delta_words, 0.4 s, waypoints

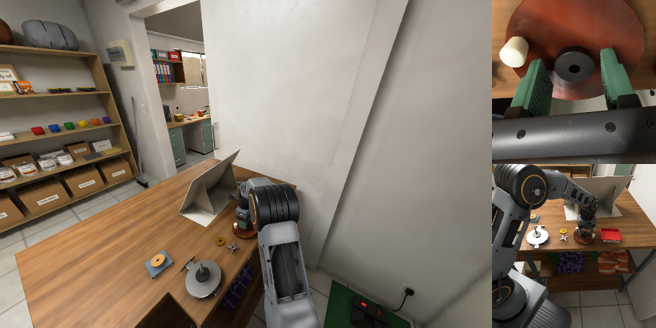R 4 612 573, 0 100 0, 48 0 88, 51. Base. Camera 1511, 0 46 89, 100 -1 0

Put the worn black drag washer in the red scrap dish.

R left 25 up 44 near 37 tipnear 4 cw 22 tipright 4 open 13 B500500500
